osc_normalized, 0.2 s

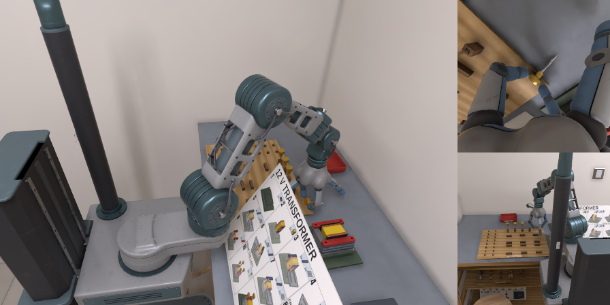R 570 158 33, 0 0 -100, 3 -100 0, 36, tips 0 -28 157, 124 0 138, 0 27 157, -124 0 138. Base. Camera 186 -508 764, 13 79 -60, 99 -15 2

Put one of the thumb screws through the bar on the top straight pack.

[0.002, 0.002, -0.012, 0.000, 0.000, 0.000, 0.55, 0.000, 0.000, 0.000, 0.000, 0.000, 0.000, 0.000, 0.000, 0.000, 0.000, 0.000, 0.000, 0.000, 0.000, 0.000]
